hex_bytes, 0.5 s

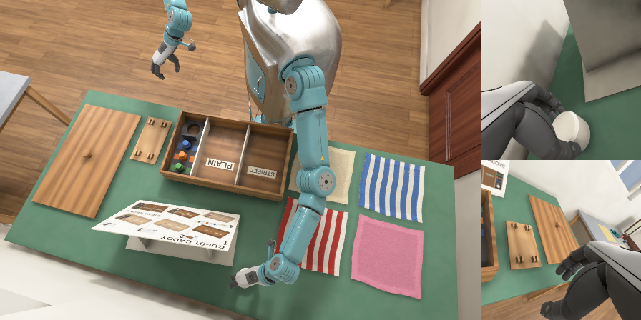R -324 850 727, 0 100 0, -90 0 -44, 50, tips 15 15 124, 21 79 126, 4 79 126. L -25 1026 -32, -6 100 -2, 94 7 34, 49, tips 15 -14 124, 21 -78 125, 4 -78 125. Base. Camera 1063, -4 93 37, 100 4 0

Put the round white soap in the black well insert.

8008008008008008007BD80080080080080080080080080081483C77E800800800A688087EA7FE8037F880C800800800800800800
